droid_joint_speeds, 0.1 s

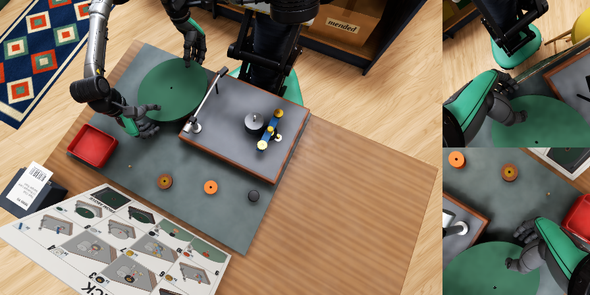R joints 88 36 -78 64 -86 90 -144, 556 -178 906, -66 25 -71, 73 3 -68, 50, tips 15 15 124, 21 79 125, 4 79 125, -12 80 122, -28 82 109. L joints 114 -19 -106 87 -76 83 100, 335 -158 905, 67 14 -73, 74 -13 66, 50, tips 15 -15 124, 21 -79 125, 4 -80 125, -13 -80 122, -28 -82 110. Torso joints 229. Base. Camera 745 163 1588, -25 -18 -95, -40 92 -6

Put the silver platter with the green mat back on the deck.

[-0.09, 0.19, 0.00, 0.36, 0.00, -0.10, 0.12, 0.48, 0.000, 0.000, 0.000, 0.000, 0.000, 0.000, 0.000, 0.000, 0.000, 0.000, 0.000, 0.000, 0.000, 0.000, 0.000, -0.29, 0.06, 0.05, -0.19, -0.26, 0.14, -0.16, 0.48, 0.000, 0.000, 0.000, 0.000, 0.000, 0.000, 0.000, 0.000, 0.000, 0.000, 0.000, 0.000, 0.000, 0.000, 0.000, 0.011, 0.000, 0.000, 0.00]
